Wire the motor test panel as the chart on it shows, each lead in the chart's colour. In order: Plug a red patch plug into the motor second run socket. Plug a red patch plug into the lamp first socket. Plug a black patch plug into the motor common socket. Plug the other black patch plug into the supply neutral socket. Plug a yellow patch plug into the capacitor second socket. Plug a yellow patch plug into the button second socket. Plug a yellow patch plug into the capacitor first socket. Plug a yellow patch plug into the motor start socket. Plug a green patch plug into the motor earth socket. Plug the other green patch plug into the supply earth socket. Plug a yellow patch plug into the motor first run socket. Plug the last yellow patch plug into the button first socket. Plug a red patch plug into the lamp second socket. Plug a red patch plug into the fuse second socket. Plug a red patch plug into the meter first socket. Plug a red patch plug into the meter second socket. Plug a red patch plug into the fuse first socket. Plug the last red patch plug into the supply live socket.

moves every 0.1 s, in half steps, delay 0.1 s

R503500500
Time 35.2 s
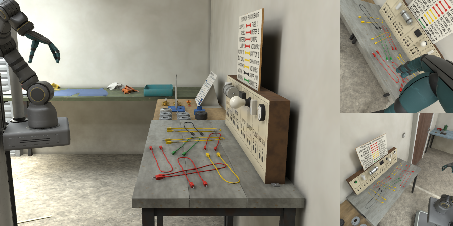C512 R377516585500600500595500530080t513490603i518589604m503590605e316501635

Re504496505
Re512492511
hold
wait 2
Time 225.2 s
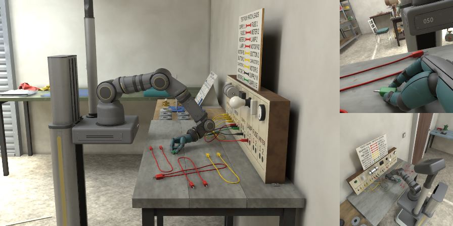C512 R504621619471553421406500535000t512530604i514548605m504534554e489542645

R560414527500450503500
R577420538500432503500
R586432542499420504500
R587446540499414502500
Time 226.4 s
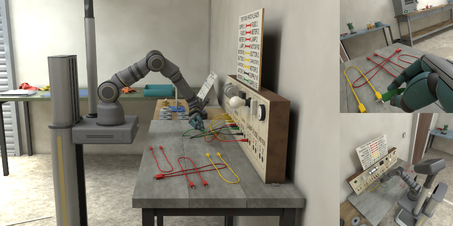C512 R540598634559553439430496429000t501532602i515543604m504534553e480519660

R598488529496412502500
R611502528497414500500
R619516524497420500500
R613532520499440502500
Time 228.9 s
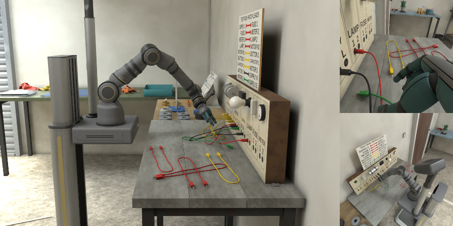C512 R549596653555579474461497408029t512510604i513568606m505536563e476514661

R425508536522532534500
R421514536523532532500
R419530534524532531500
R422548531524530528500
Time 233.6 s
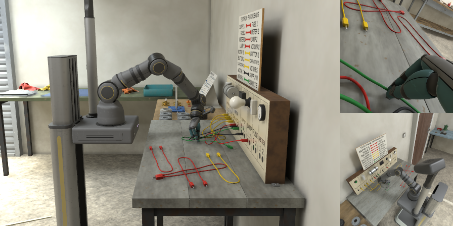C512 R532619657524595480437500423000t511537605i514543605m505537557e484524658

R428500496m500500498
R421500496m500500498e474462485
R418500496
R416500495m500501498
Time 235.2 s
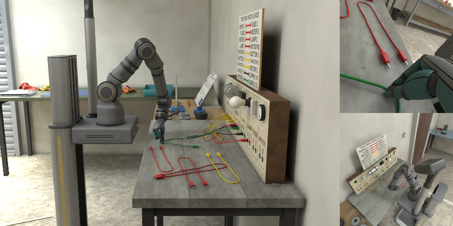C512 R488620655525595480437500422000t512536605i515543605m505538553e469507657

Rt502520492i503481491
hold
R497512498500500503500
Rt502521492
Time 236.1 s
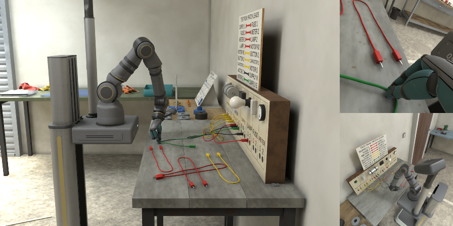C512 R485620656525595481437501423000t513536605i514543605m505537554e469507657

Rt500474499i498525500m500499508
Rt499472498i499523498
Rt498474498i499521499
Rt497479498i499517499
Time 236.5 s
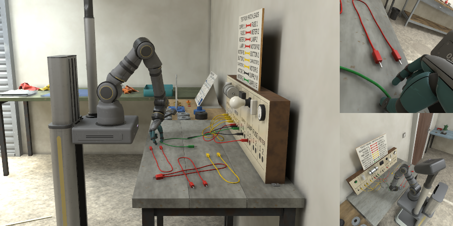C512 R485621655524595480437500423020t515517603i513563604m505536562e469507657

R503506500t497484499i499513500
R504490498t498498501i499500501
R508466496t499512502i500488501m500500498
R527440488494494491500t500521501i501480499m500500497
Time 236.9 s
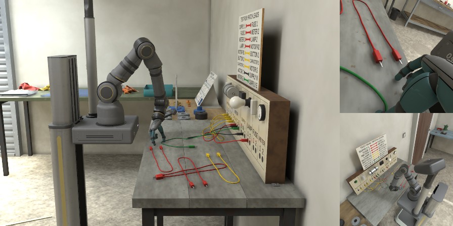C512 R485620655524595480437500422034t513506603i513568605m505536562e468507657

R548418479487484480500t501519499i502482498
R567424470476472465500t500498501i499507501m500500502
R578440463469462454500t500491501i499513502m500500502
R582462461466456445500m500500503
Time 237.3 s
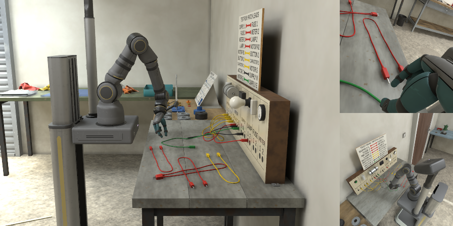C512 R494609651538589476445501416022t513515605i513563605m505536561e460501659

R584478461467454438500t500496500
R586500462470452433500
R588524463475454434500
R579546472484460445500
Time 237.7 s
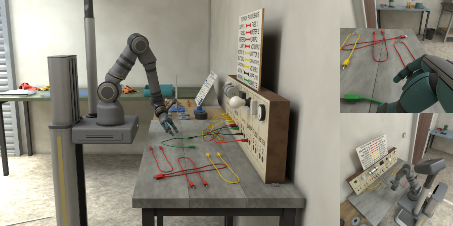C512 R507606645570567475466500406028t513511605i513567606m505536563e465504661

R563560480492472461500
R541552488497482478500
R522536494
hold
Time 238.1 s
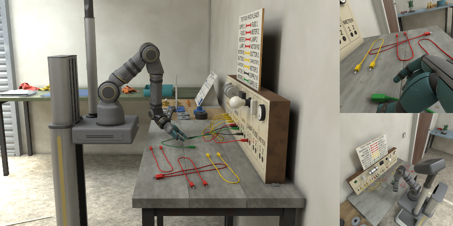C512 R516613643582554482478500402028t513511605i513567606m505536563e476514662

hold
hold
hold
R512502491500494500500t500503500i500498500
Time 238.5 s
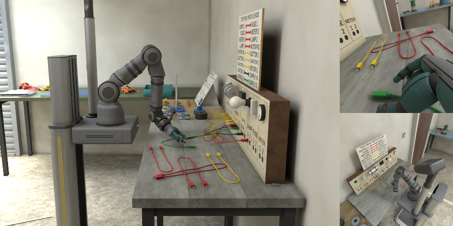C512 R516614643583553482479500402028t513511605i513567606m505536563e477515662

R523508482500486500500t500506500i500495500
R532518474498478499500t500506500i500495500e514514478
R536528472498472499500t500505500i500494500e520524473
R531534476500476500500t500505500i500494500
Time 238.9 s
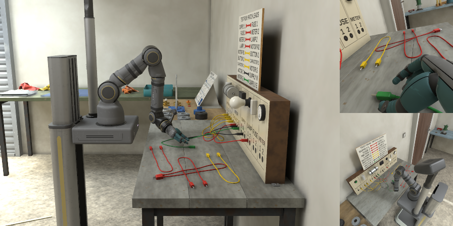C512 R520616641584553489487500401019t513517605i513562606m505536563e479517660

R523538482t500500499i500498500
R514528491500492500500t500505499i500494499m500500499
R508518496t500502500i500498500m500501500
Rt500503500i500495499m500500499
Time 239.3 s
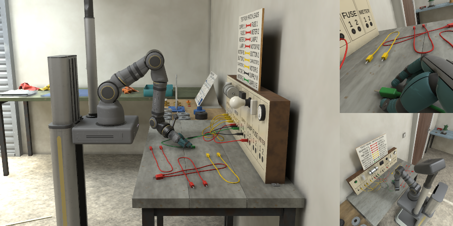C512 R523621639585553495494500400013t513521604i513557605m505536562e482521658

Rt500509498i501490497m500500498
Rt499500500i500501500m499500500
Rm500500501
Rt498495501
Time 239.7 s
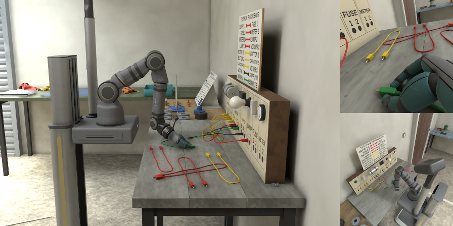C512 R523621639585553495494500400009t514524604i513555605m505536562e482521658

Rt498495501
Rt499500501i500499500
Rt499504500i500496500
hold
Rt499505500i500496500
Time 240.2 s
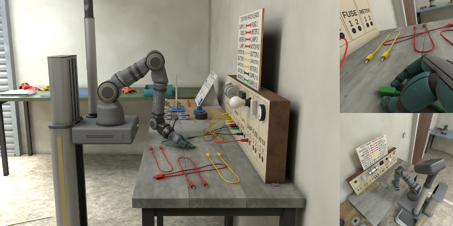C512 R523621639585553495494500400009t514524605i513554605m505536562e482521658

Rt499504500i500496500
Rt499504500i500496500
Rt499505500i500495500
Rt499505500i500495500
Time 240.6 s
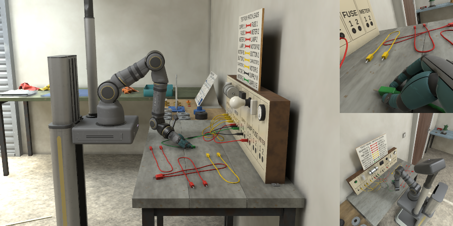C512 R523621639585553495494500400003t514528605i513551606m505536562e482521658

Rt499507498i501493498
Rt501518492i503482492m500500498
Rt503529485i506472484m500500497
Rt503530484i506471483
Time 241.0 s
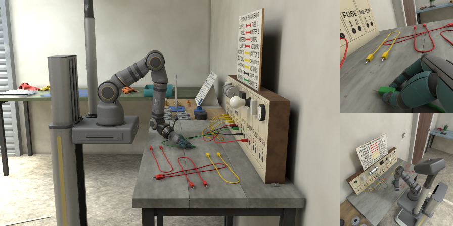C512 R523621639585553495494500400001t514529605i513549606m505536562e482521658

Rt503531484i506470483m500500497
Rt503530484
Rt502527486i505472485m500500497
Rt503529485i506471483
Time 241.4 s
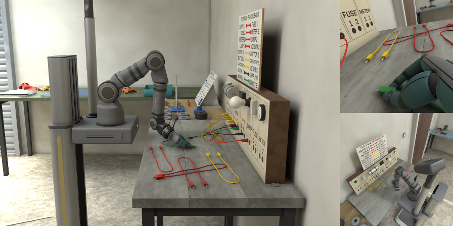C512 R523621639585553495494500400000t514531604i514549605m506537558e482521658

Rt502527486i505472484m500500497
Rt501523490i504476488
Rt502526488i505473486m500500498
Rt502523490i504476488m499497499
Rm499497499
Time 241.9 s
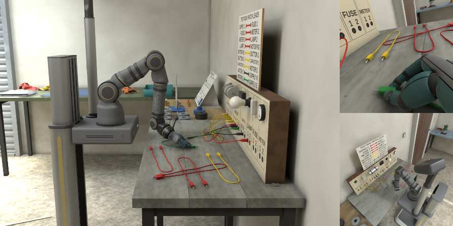C512 R523621639585553495494500400000t514531604i514549605m505536554e482521658

hold
hold
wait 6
R503478500
R506454499
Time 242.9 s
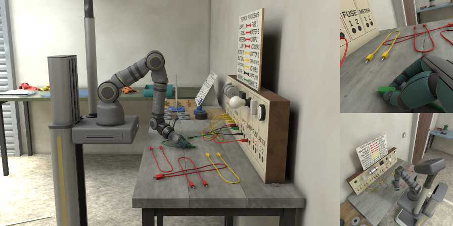C512 R523621639585553495494500400000t514530604i514549605m505534554e482521658

R517422500
R533400502497500500500
R561396506496502502500
R587402510494502501500
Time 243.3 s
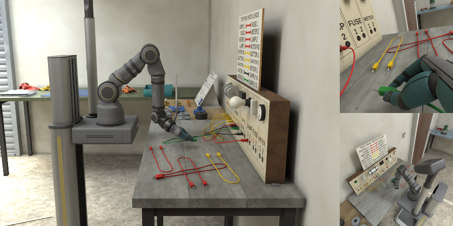C512 R527608639585553495494499400000t514530604i514549605m505534554e473510658

R610418513494504501500
R625434514494502501500
R635452514494502501500
R640470513494502501500
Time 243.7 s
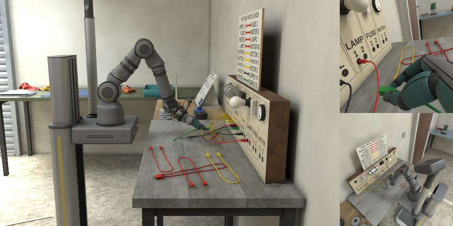C512 R541598641584553492493496400000t514530604i514549605m505534554e469507659

R637496510494502501500
R631520508
R609536504
R586544502
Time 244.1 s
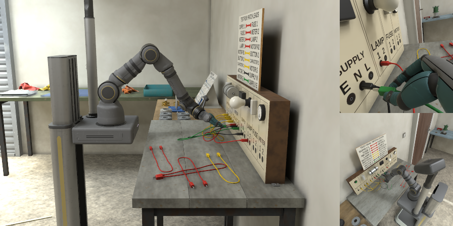C512 R564598643584554489491493401000t514530604i514549605m505534554e478516660

R560540500
R538532499
R521520498
hold
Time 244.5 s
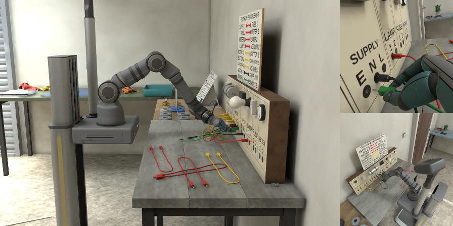C512 R572603643584554489491493401000t514530604i514549605m505534554e483524661

hold
hold
hold
R506498499499500502500
R508498499500498503500
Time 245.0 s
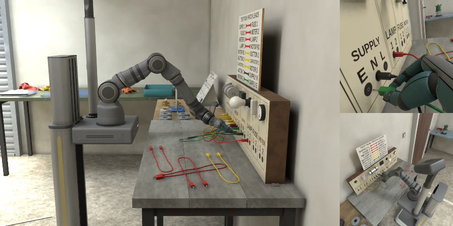C512 R572604643584554489492493401000t514530604i514549605m505534554e484524661

R513498500
R514498498500498503500
R516498499
R516498499
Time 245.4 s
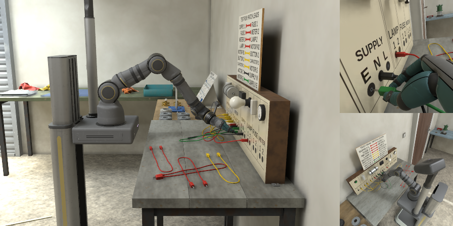C512 R574604643583555490493493401000t514530604i514549605m505534554e484525660

R520500500
R522500501
R523500502
R523500502
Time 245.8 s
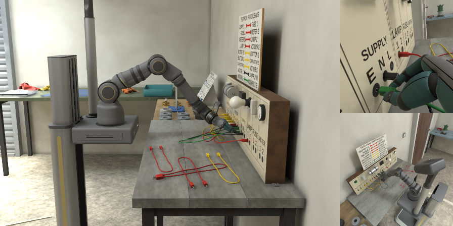C512 R576604643583555490493493401000t513531604i514549605m505534554e485527660

R524500505
R524500505
R521502506
hold
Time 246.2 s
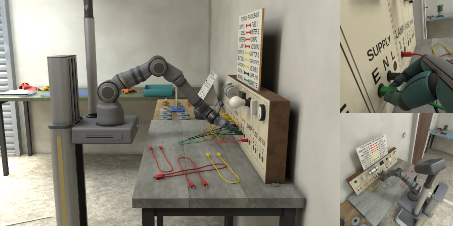C512 R578604643583555489492493401000t512531604i514549606m505534554e486528661

hold
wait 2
R504502501
R497500498
hold
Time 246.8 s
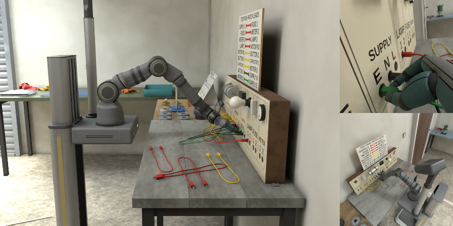C512 R578604643583555490492493401000t511532604i513550606m505534554e486528661

R498500496
R500500497
hold
hold
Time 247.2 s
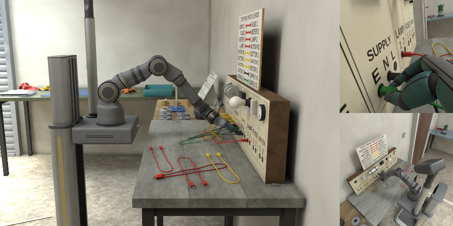C512 R578604643583555490493493401000t512531604i514550606m505534554e485527660

Rt503517493i503481492
Rt501506498i501493498
Rt500499500i500501500
Rt500499500
Rt500499500i500502500
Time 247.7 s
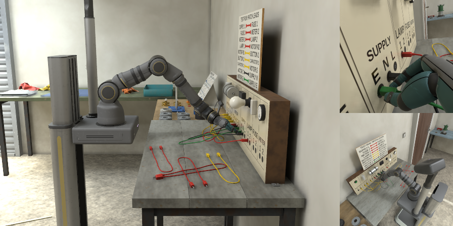C512 R578604643583555490493493401001t512529604i513552606m505534554e485527660

Rt500498500i500502500
Rt500494500i500505500m500500501
Rt501488500i500510500m500502505
Rt501484500i500514499m501501505
Rm501501505
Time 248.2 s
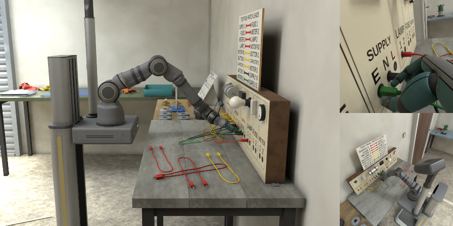C512 R578604643583555490493493401017t513518604i513562606m505535558e485527660

Rm500502504
Ri499503500m500502503
Ri499503500m500501502
Ri499504500
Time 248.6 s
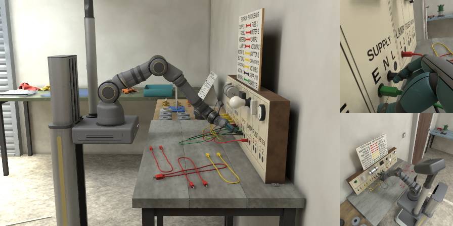C512 R578604643583555490493493401027t513511604i513566605m505536562e485527660

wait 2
R497498498i499504500
R484490495500492500500i499505500
R468478493501484498500
R454470488501464498500
R448464483503446500500
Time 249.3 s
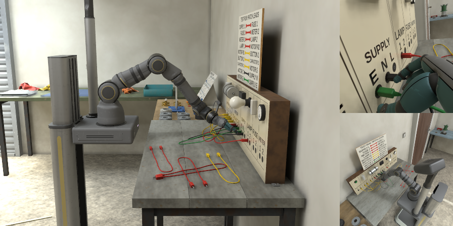C512 R575601643584554496499493400029t513511604i512569605m505536562e483522659

R448466479503430500500i500501500
R450472477504422501500i500498500
R453478472503418502500
R457482470505416504500e442470391
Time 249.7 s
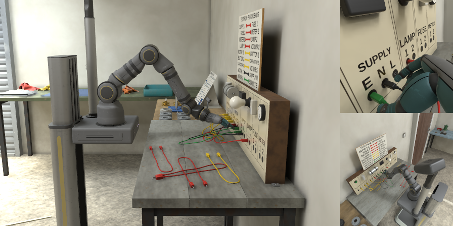C512 R568596640580554526535494406029t513511604i512569605m505536562e474512651

R462484467505414504500
R469488462505414504500
R475490456503416502500
R482492451502418501500e471538398
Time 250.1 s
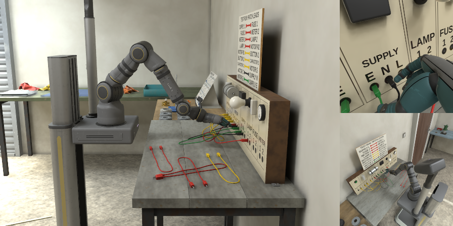C512 R562594637561554559571497430029t513511604i512568605m505536562e466511633

R485494446502418501500e495550424
R488496443502416501500
R488504443501416506500
R486508442500414507500
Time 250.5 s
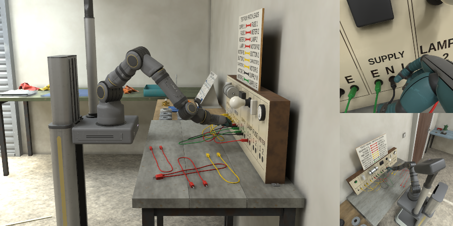C512 R560593630533552579593496464029t513511604i512568605m505536562e466519622

R484510441500416507500
R483512440500420507500
R480516440500438507500
R479522442498458506500
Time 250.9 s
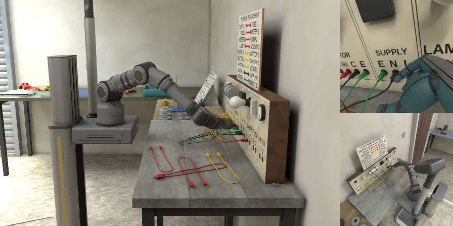C512 R558594622501553585600498500029t513511604i512568605m505536562e473532619

R482518457498476503500
R489512472
hold
hold
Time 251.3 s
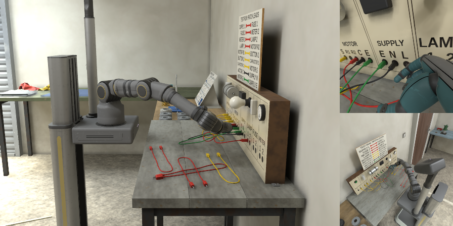C512 R555597615487553584599501515029t513511604i512568605m505536562e476550616

hold
hold
hold
B500492500
B500478500
